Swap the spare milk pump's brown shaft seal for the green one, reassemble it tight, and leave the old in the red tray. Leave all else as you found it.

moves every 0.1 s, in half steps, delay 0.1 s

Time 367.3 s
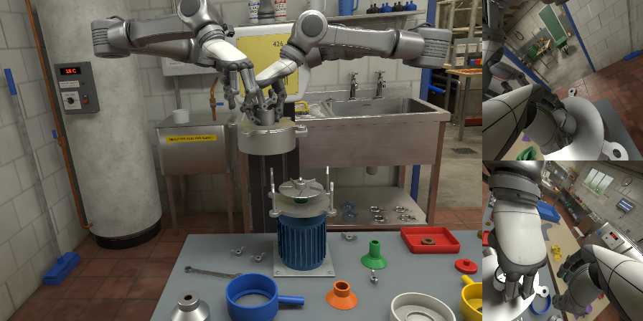C519 R496534450500600500564500423032t515526634i526575635m507575635r489544571e406492520 L516547469500600499598500517034t515471634i525421635m506421635r489454560e622513497

L587540466502538500500t505449472m500526490e538518522
L562564476502528498500t505449472e519534514
L539572484500518498500t505449472e511540511
L516568496t505449472e498540504
L506556501t504449472e496532502
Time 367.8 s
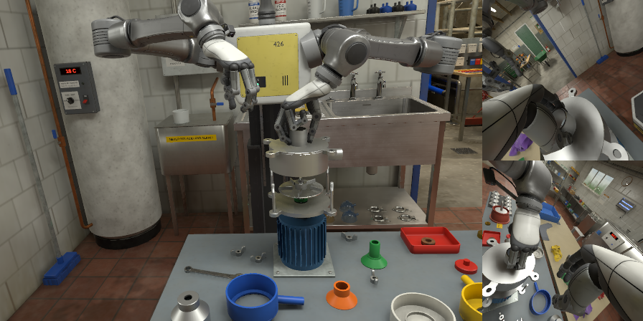C519 R496535450500600500564500423032t515526634i526575635m507575635r489544571e406493520 L533562462500600500600500491034t515472634i526421635m506421635r489454560e632519503

L500542504t504449472e494524501
L500536504t504449472e494522501
L500526502500500500500t504449472e492518499
L500516502t504449472e494512499
Lt504449472e494504497
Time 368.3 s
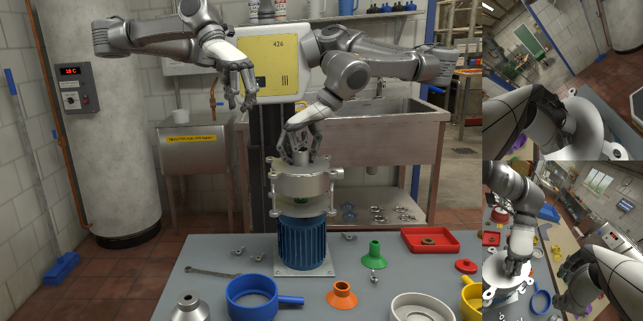C519 R496534450500600500564500423032t515526634i526575635m507575635r489544571e406492520 L533574462500600500600500491034t515471634i526421635m506421635r489454560e632526504

Lt504449472
L498490504t504449472
Lt504449472
Lt504449472
Lt504449472
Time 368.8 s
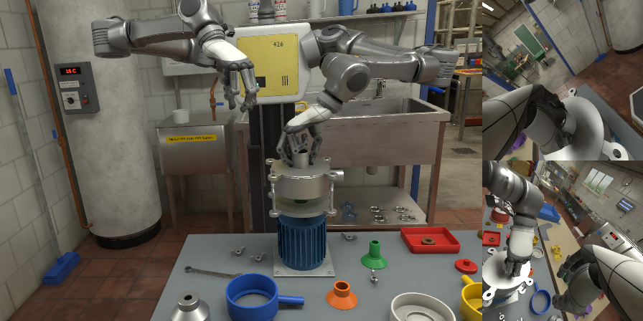C519 R496534450500600500564500423032t515526634i526575635m507575635r489544571e406493520 L533575462500600500600500491034t515471634i526421635m506421635r489454560e632526504

Lt504449472
Lt504449472
R499498506 L498492504t503449472
R497496506 Lt503449472
Lt503449472
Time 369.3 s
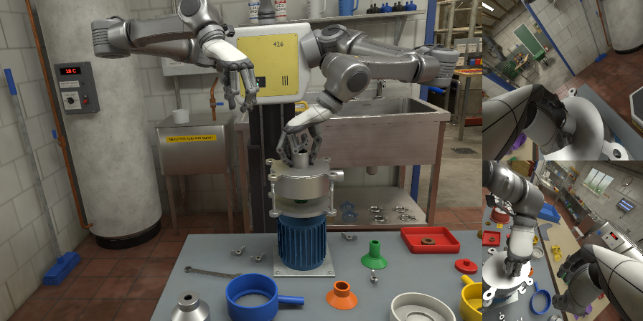C519 R496535450500600500564500423032t515526634i526575635m507575635r489544571e406493520 L533575462500600500600500491034t515471634i526421635m506421635r489454560e632526504

Lt503449472
Lt503449472
Lt503449472
L498492504500502498500t503449472
L498494504498504498500t503449472
L498496502498504498500t503449472
L500496502498504498500t503449472
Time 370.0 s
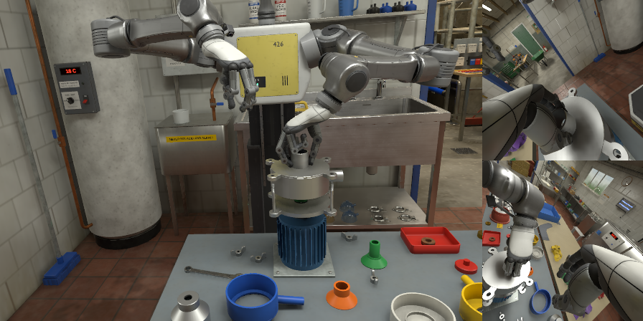C519 R496534450500600500564500423032t515526634i526575635m507575635r489544571e406492520 L533575462500600499599499489034t515471634i526421635m506421635r489454560e631526504

L500494502498504498500t503449472
L500494504t503449472
Lt503449472
Lt503449472
Lt502449472
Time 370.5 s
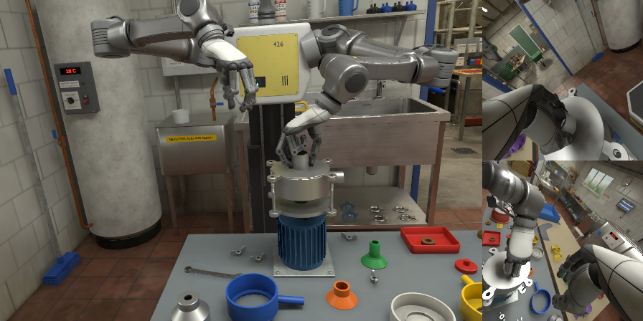C519 R496534450500600500564500423032t515526634i526575635m507575635r489544571e406492520 L533576462501600498599499487034t515471634i526421635m506421635r489454560e631526504

Lt502449472
L500494504t502449472
L500496504t502449472
Lt502449472
L500496502t502449472
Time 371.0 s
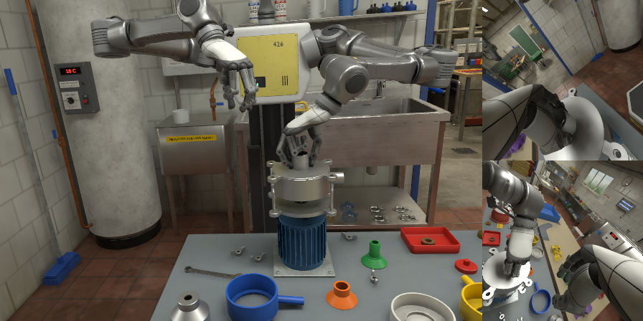C519 R496534450500600500564500423032t515526634i526575635m507575635r489544571e406492520 L533576462501600498599499487034t515471634i526421635m506421635r489454560e631527504

L498496502t502449472
L498500504t502449472
L500500504t502449472
L500500504t502449472
R500498504 L500500502t502449472
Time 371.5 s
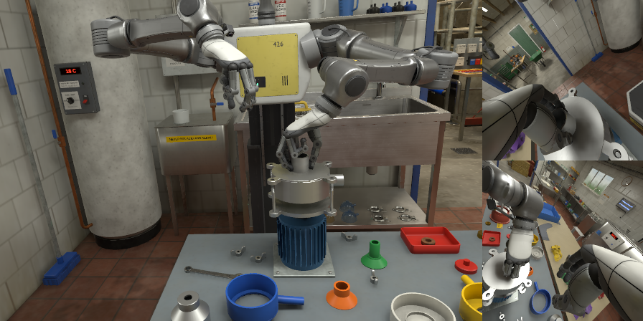C519 R496534450500600500564500423032t515526634i526575635m507575635r489544571e406492520 L533578462501600498599499487034t515471634i526421635m506421635r489454560e631528504

Lt502449472
L500496504t502449472
L500494504t501449472
Lt501449472
Lt501449472m500526490
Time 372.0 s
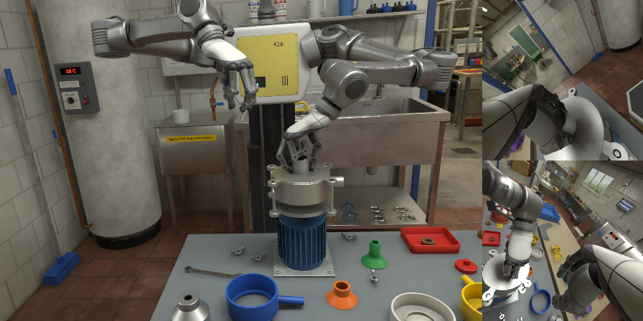C519 R496534450500600500564500423032t515526634i526575635m507575635r489544571e406493520 L533579462501600498599499487034t515471634i526421635m506421635r489454560e631528504

Lt501449472
Lt501449472
L498496504t501449472
L498500504t501449472
L498508504t501449472
L500516502t501449472
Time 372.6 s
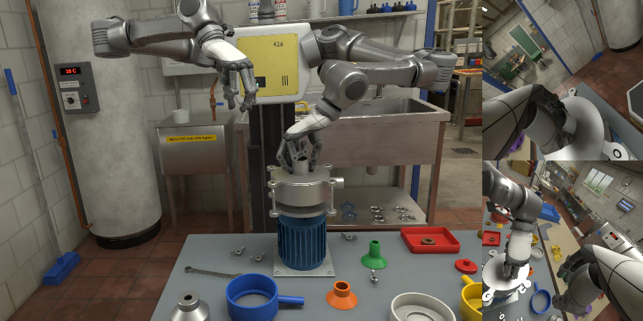C519 R496534450500600500564500423032t515526634i526575635m507575635r489544571e406493520 L533580462501600498599499488034t515471634i526421635m507421635r489454560e631529504

L500516504t501449472
L500510504t501449472
Lt501449472
Lt501449472
Lt501450472
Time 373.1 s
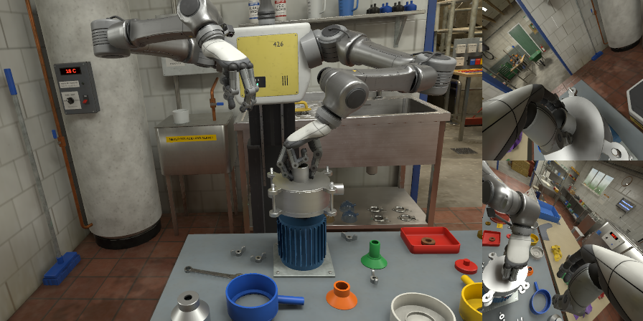C519 R496534450500600500564500423032t515526634i526575635m507575635r489544571e406492520 L533584462501600498599499488034t515471634i526421635m507421635r489454560e631531505

L498494502t501450472
Lt501450472
R499506508 L500500504t498472490i498515497m500514496
R495520515e494510503 Lt500500501i500500501m500500501
R490544523e487520507 L500498504t500501500i500499500m500499500
R487572529
R485594534 L500496502t500499499i500499499m500500499
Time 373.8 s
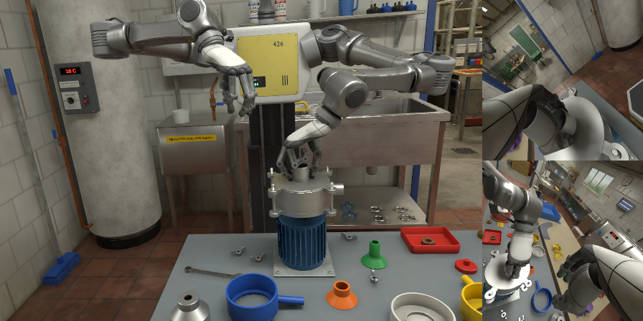C519 R495539453500600500564500423032t515526634i526575635m507575635r489544571e404494521 L533584462501600498599499488038t514474634i526419636m507420636r489454560e630531505

R485606534 L500488502t500500499m500499500
R487608531 L500476502t499503500i500495500m500496500r500500501
R489610531 L500462504t498510500i500492500m500492500r500502505
R489610531e487570515 L504454502t498511500i500492500m500492499r500503507
R489612529 L510452497t499507500i500496500m500496499r500503507
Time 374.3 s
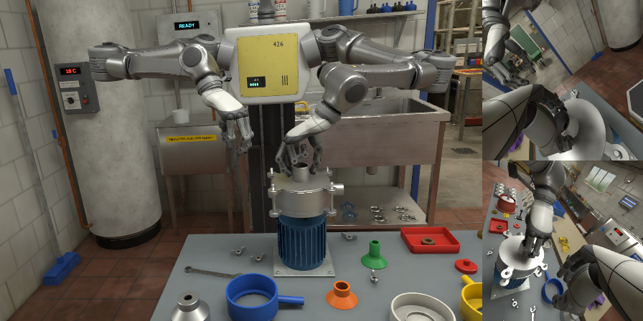C519 R491565460500600500564500423032t515526634i526575635m507575635r489544572e398511525 L533580462501600498599498488047t514478634i526414635m507415636r489454562e631529504

R489610527 L521458488i499500500m500501500r500501506
R491612527 L534468479i500502500r500500504
R491612527 L547482471502498502500t500499500i500503500m500503500
R491612527 L557494466r500500501
R490612525e504574524 L565506462i500503500e515494509
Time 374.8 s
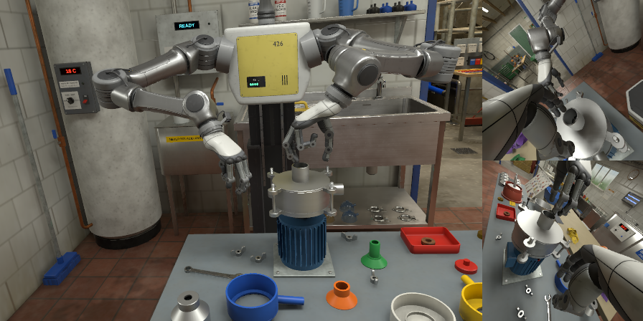C519 R489594467500600500564500423032t515526634i526575635m507575635r489544572e396530530 L539571458501600498599499488056t513485634i526412635m507413635r489457570e634524505

R492610525 L572516457
R490612523 L572526457500498500500
R490610521 L568536459
R492600519 L565546462500498498500
R495582515 L559556464
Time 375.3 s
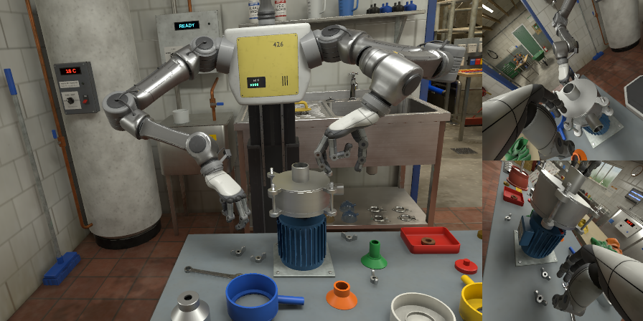C519 R486624472500600500564500423032t515526634i526575635m507575635r489544572e398550538 L557577447500600499599500489054t513484634i526415635m507414635r489457571e638525508

R497556508 L551566469500498500500
R498532504 L547578471
R498512502 L542588476e477536494
R500502502 L534598481
L525604486
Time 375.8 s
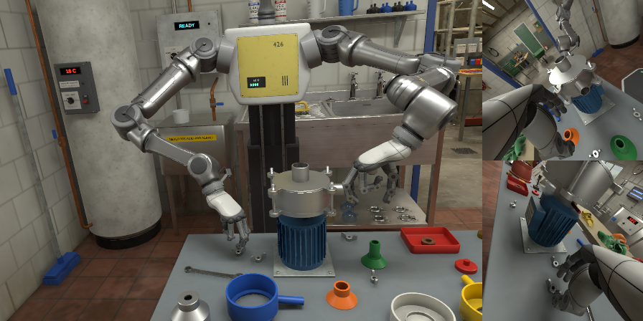C519 R486637474500600500564500423032t515526634i526575635m507575635r489544572e401559542 L570595438499600500600501490054t513484634i526415635m507414635r489457571e636533509

L517610492500498498500
L510608495
L504608500
L500598502e449546493
L498580502e451536493
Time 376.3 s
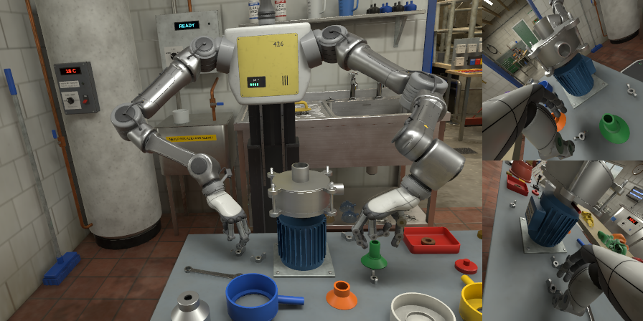C519 R486637474500600500564500423032t515526634i526575635m507575635r489544572e401559542 L575623435500600501600500491054t513484634i526415635m507414635r489457571e626547508

L498554502e459524492
L498530502
L500512504
L500502504498500500500
hold
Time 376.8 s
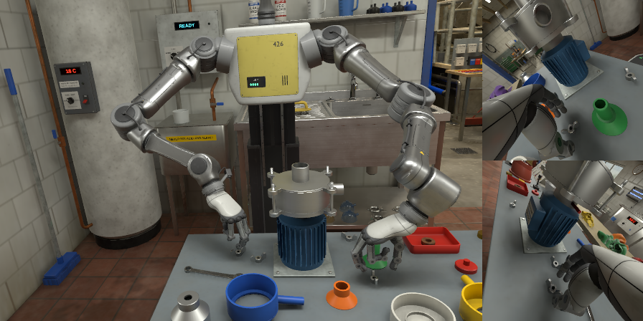C519 R486637474500600500564500423032t515526634i526575635m507575635r489544572e401559542 L575637435500600501600500491054t513484634i526415635m507414635r489457571e619553507

hold
L498496502
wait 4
R500500500
hold
hold
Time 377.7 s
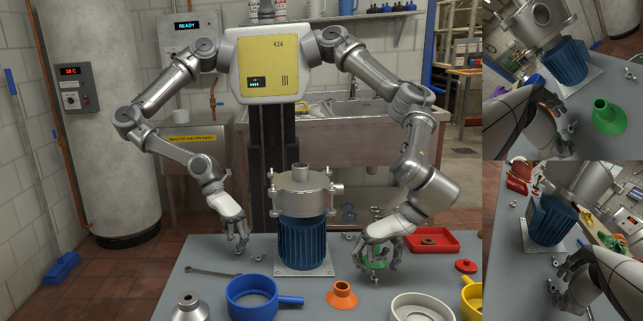C519 R486637474500600500564500423032t515526634i526575635m507575635r489544572e401559542 L575637435500600500600500491054t513484634i526415635m507414635r489457571e619553508

hold
R504502502500504500500 L496502502t500497500i500503500m500503500
R506508499500506500500 L494508501t501494500i500507500m500506500
R508518499500506500500 L490518501t501491500m500509500
R508524497500506500500 L492524501t501496500i500505500m500504500
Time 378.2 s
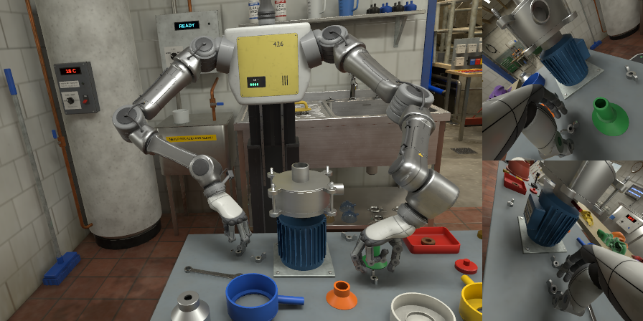C519 R486639474500600500562500422032t515526634i526575635m507575635r489544572e402560542 L574638435500600500600500491045t514480634i526419635m507418635r489457571e618553507

R506528499 L492528503t500497500i500504500m500504500
R502526502e512514501 L498526502t500498500m500503500
R498520502e510508497 L498520504t500497500i500502500
R500514502e508508499 L500512504t501489498i499506499m500505499r500500499
Re506506499 Lt500501500i500501500m500501500r500500501
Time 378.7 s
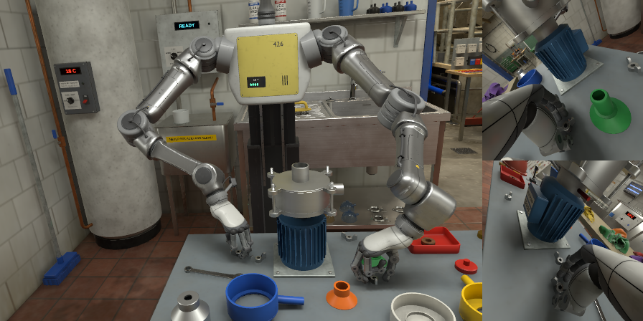C519 R487645473500600500560500420032t515526634i526575635m507575635r489544572e405565543 L573645435500600500600500491034t514474634i526425635m507425635r489457571e612556506

L500500504t500496500i500502500m500502500r500500501
Lt499504501i500497501m500498501
hold
Rt500501500i500498500m500498500 Lt500500501i500501500m500501500
Rt501504500i500495500m500495500 Lt501496500i500505500m500505500
Ri500495500 Lt501495500
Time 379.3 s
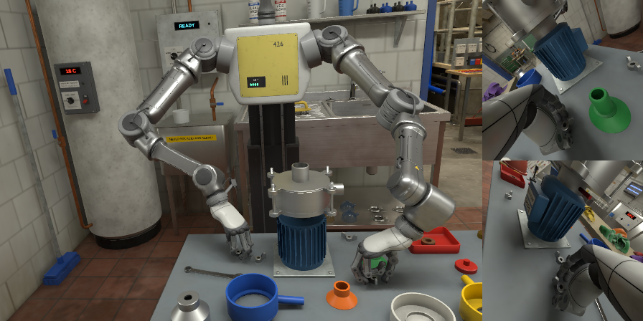C519 R487646473500600500560500420032t515526634i526574635m507575635r489544572e406565543 L573646435500600500600500491031t515473634i525426635m507425635r489457572e611557506

Rt501504500i500495500m500495500 Lt501494500i500505500m500505500
Rt500503500i500495500m500495500 Li500505500m500505500
Rt500503501i500495500m500495500 Lt501496500i500505500m500505500
Rt500503501i500495500m500495500 Lt501495500i500505500m500505500
Rt501504500i500495500m500495500 Lt501495500i500505500m500505500
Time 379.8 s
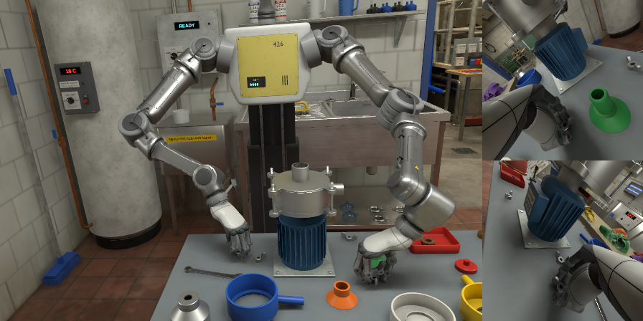C519 R487646473500600500560500420018t515532634i526566636m507567635r489544572e406565543 L573646435500600500600500491017t516467635i525434635m507434635r489457572e611557506

Rt501506500i500494500m500495500 Lt501495500i500505500m500505500
Rt500502500i500494500m500499500 Lt500497499i500501499m500501499
Rt500504499i499498499m500498499 Lt501491497i499503498m500503498r500500499
Rt501511497i498496498m500495498r500500498 Lt502484495i499506497m499505497r500500497
Rt502518494i498494497m499493496r500500497 Lt502480493i498509497m499508496
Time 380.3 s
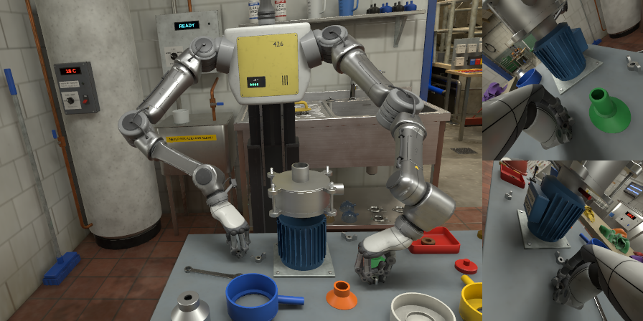C519 R487646473500600500560500420012t516533635i526561636m507563636r489544572e406565543 L573646435500600500600500491013t516466635i526437635m507437635r489457571e611557506

Rt501514496i499494498m499494498r500500497 Lt502482494r500500497
Rt501513496r500500497 L498496504t501483495m500507497r500500497
R500492502t501512497m500495498r500500497 L500490504t501484495i498510497r500500497
R500480502t501512496r500500497 L500480502t501484495r500500497
R500458502t501512496i498493497r500500497 L500464502t501484494r500499497
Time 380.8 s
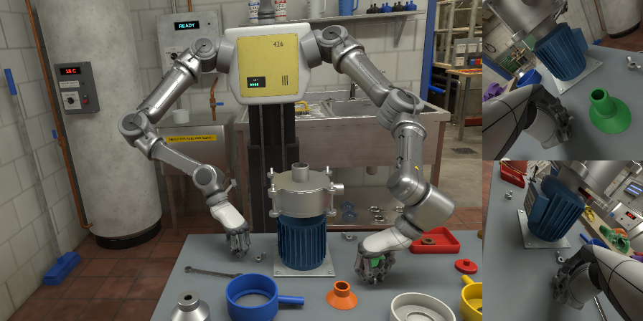C519 R487645473500600500560500420010t516536634i526562636m506562636r489544567e405565543 L573645435500600500600500491010t516463634i526436636m507438635r489457566e611557506

R500436502t501513496r500501497 L498448504t501484495r500499497
R502410502t501513496m500494497r500501497e478444476 L500432504t501484495r500499497
R504392504500498500500t501514496r500501497e475430470 L500420504t501484495
R508382503500494500500t501515495i499492497e477422466 L500410502t501484495r500499498
R512380503500492500500t501517495i498491497m500493497r500501498e481420466 L500404504t501484494m500506497e536452495
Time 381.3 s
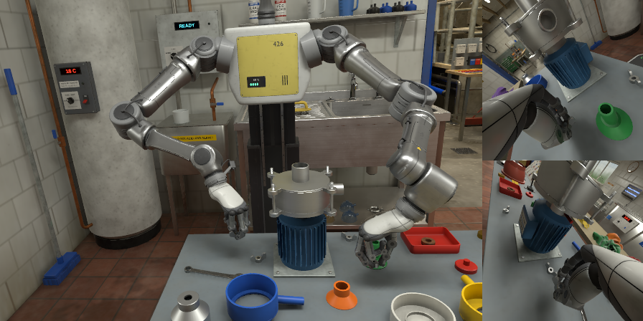C519 R488628473500600500561500420010t516536634i526562635m507562635r489545562e400555540 L573632435500600500600500491010t516463634i526437636m507438635r489456562e621551508

R518378504502490500500t501517495e486416463 L498396502t501484494r500498499e534448495
R523378506502486500500t501517495r500501499e492412463 L496392502500498500500t501484495e530448495
R529380507502482500500t501516495e498410460 L493388507502492500500t501484495e530450499
R535380507500478500500t501516494e506408459 L485386509502486502500t501484495i498511496e530448501
R547386510500472500500t500516494e516406456 L473390515500476502500t501484495
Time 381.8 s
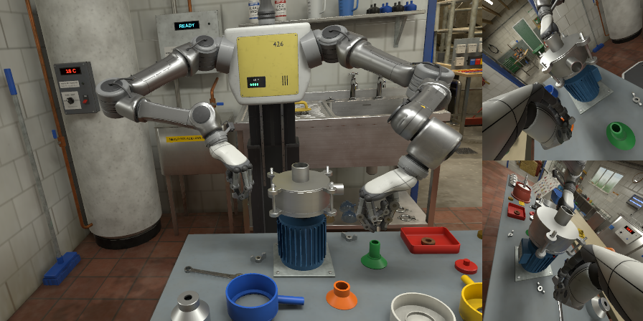C519 R493597474500600500569500427010t516536634i525562636m507562635r489546560e396534532 L572606435501600500600499493010t516463634i526437636m507438635r489453560e633538508

R555394511500466500500t500516494e530410453 L462394520500466500500t501484495
R570416513502458500500t500516495 L448404525500452500500t501484495
R576444515502454500500t500516495 L437416530500442500500t501484495
R567486512500460500500t500516495 L429440535500436502500t501484495m499506498
R547520508500470500500t500516495 L427462535500436502500t501484495
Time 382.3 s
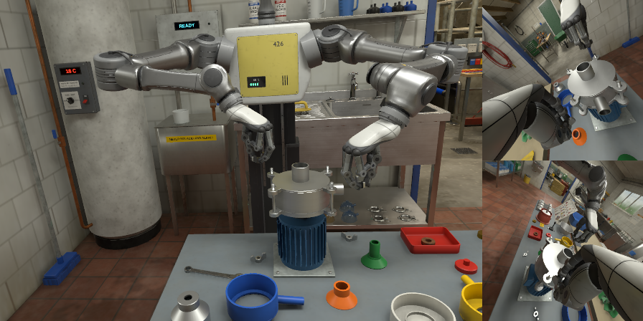C519 R508574477500600500588500453010t516536634i525562636m507562635r489546560e404514520 L562581440502600500596499527010t516464634i526437636m507438635r489453560e642525512

R525530506500484498500t500516495 L439492530500446502500t501484495
R506520503500494498500t500516495 L454510522500460502500t500484495m500506497
R498510504t500516495 L475516512500478502500t500484495
Rt500516495 L489514507t500484495
Rt500516495 Lt500484495
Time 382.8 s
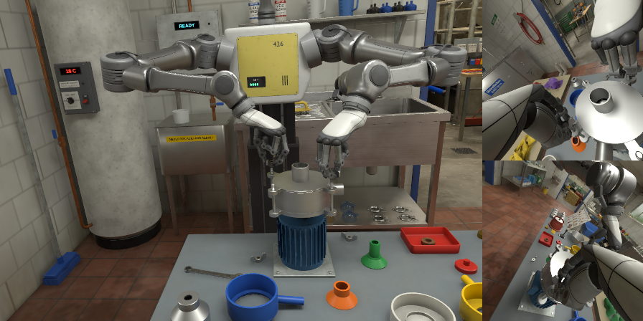C519 R515579477500600500594500466010t516536634i525562636m507562635r489546560e409516517 L548578446500600500577500563010t516464634i526437636m507438635r489453560e641527512

Rt500516495 Lt500484495
Rt500516495 Lt500484495
Rt500516495 Lt500484495
Rt499516495 Lt500484495
Rt499516495 Lt500484495
Rt499516495 Lt500484495
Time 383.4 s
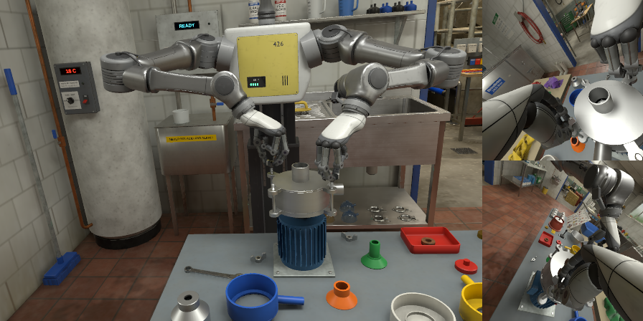C519 R515579477500600500594500466010t516536634i525562636m507562635r489546560e409516517 L548579446500600500577500564010t516464634i526437636m507439635r489453560e641528512

R500500502t499516495 L500500502t500484495
R500502502t499516495 L500502500t500484495m500505498
R498506502t499516495 L500506500t500484495
R498508502t499516495 L500508500t500484495
R498508502t499516495 L498508502t500484495
R500508502t499516495 L498506502t500484495
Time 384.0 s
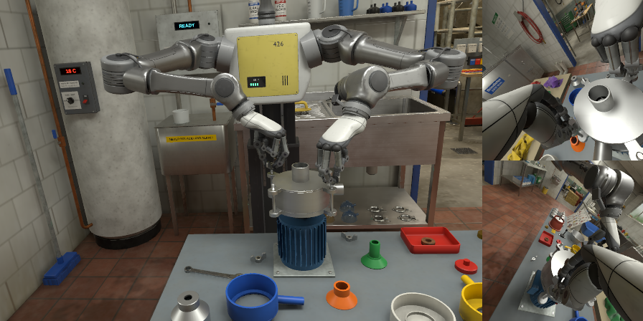C519 R515581477500600500594500466010t516536634i525562636m507562635r489546560e409517517 L549581446500600500577500564010t516464634i526437636m507438635r489453560e641529512

R498506502t499516495i499491497 L498504502t500484495
R498504502t499516495 L500504502t500484495
Rt499516495 Lt500484495
Rt499516495i498492497 Lt500484495i497511496
R500498504t499516495 Lt500484495
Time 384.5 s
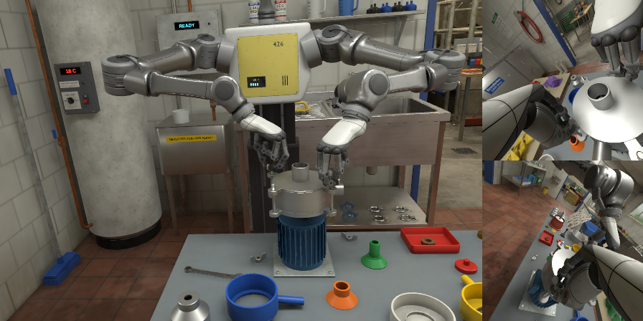C519 R515582477500600500594500466009t516536634i526561636m507562635r489546560e409518517 L549582445500600500577500564010t516464634i526437636m507438635r489453560e641530512

Rt499516495 Lt500484495
Rt499516495 Lt500484495
R498500502t499516495 L498500502t500484495
R498504502500502500500t499516495 L498502502t500484495
R500506502500506500500t499516495 L498506502500504500500t500484495
R500506502500516500500t499516495 L498506502500514500500t500484495
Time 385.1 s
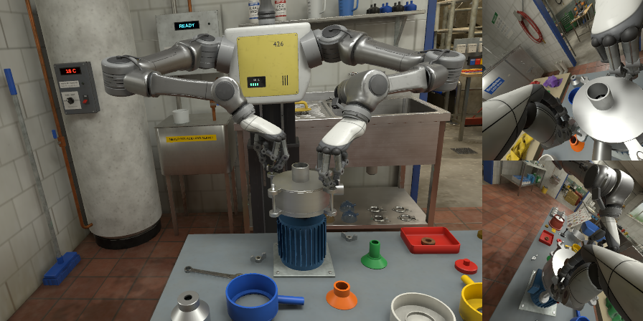C519 R515583477500600500594500465009t516536634i526561635m507562635r489546560e409518517 L549583445500600500577500564010t516464634i526437636m507438635r489453560e641530512

R500504502500536500500t499516495 L498504502500536500500t500484495
R500504502500556500500t499516495 L498502502500556500500t500483495
R500500502498568500500t499517494 L498502502500568500500t500483495
R500500502498570500500t499517494 L498502502500570500500t500483495
R500500502500560500500t499517495 L498502502500560500500t500483495m500503499
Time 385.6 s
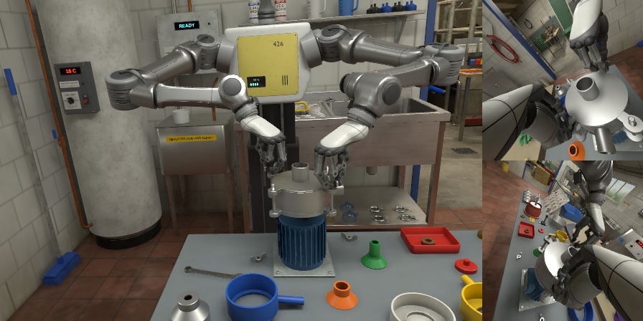C519 R514584477500600500571500430009t516535634i526561635m507562635r489546560e410529518 L548584445500600500596500527010t516464634i525437635m507440634r489453560e639526509

R500500502500546500500t499517495 L498502502500546500500t500483495
R500500502498526500500t499517495 L500502504500526500500t500483494
Rt499517494 Lt500483494
Rt499517494 Lt500483494
Rt499517494 Lt499483495
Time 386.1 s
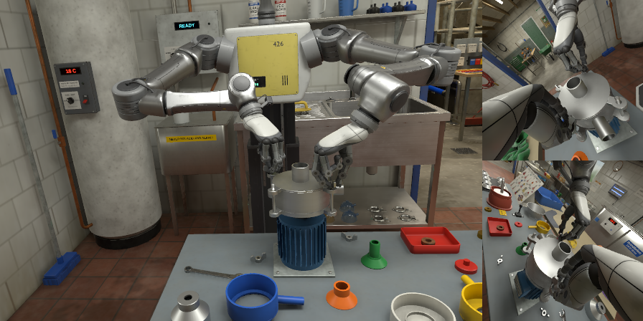C519 R515584477500600499550499413010t516535634i526561635m507562635r489546560e414536518 L548584445499600499600501500009t516464634i525437635m507440634r489453560e634526506

Rt499513496i499495498m499495497 Lt499487496i499509497m500502499
Rt500504499i500498499m500498499 Lt500496499i500503499m500501500
Rt500499500i500501500m500501500 Lt500501500i500499500m500499500
R500500502
Ri500501500m500501500 Li499499500m500499500
Rt500499500i500501500m500501500 Lt500501500i499499500m500499500
Rt500498500i500503500m500503500 Lt500503500i500497500m500497500
Rt499494500i500509500m500508500r500499503 Lt499507499i500492499m500490500r500501503
